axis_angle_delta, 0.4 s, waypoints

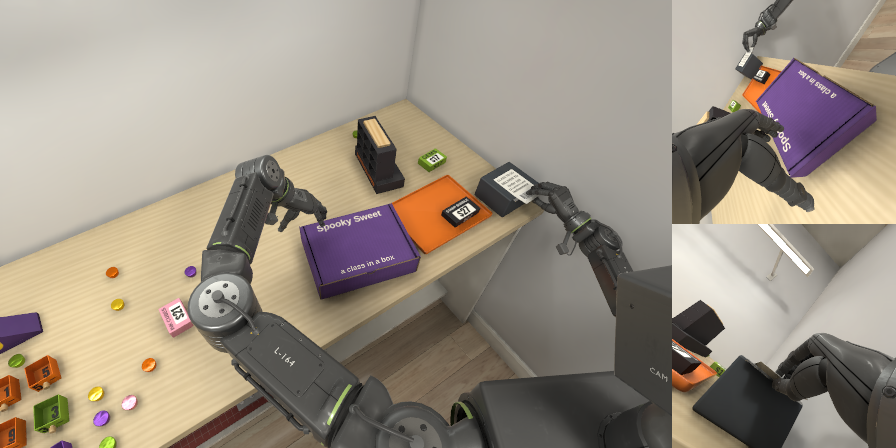R 687 -274 80, 77 44 -45, 39 23 89, 0, tips 13 34 104, 17 44 105, 3 45 105, -10 43 102, -23 40 92. L 583 345 143, 3 15 -99, -23 96 14, 81, tips 12 11 103, 18 -89 104, 3 -90 105, -11 -90 102, -23 -85 87. Base. Camera 16 292 865, 62 -3 -79, -7 -100 -2

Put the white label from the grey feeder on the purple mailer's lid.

right position: -1.7 -1.0 2.9; rotation: 0.15 0.96 -0.24 0.3; thumb: 0.2 1.2 -0.5; index: 0.0 -0.9 -0.4; middle: 0.1 -0.6 -0.3; ring: 0.0 -0.2 -0.1; little: 0.0 0.1 0.0
left position: 0.0 0.0 0.0; thumb: -0.1 0.0 0.0; index: 0.0 0.0 0.0; ring: 0.0 0.0 0.1; little: -0.1 -0.2 -0.1
base: 0.0 0.0 0.0
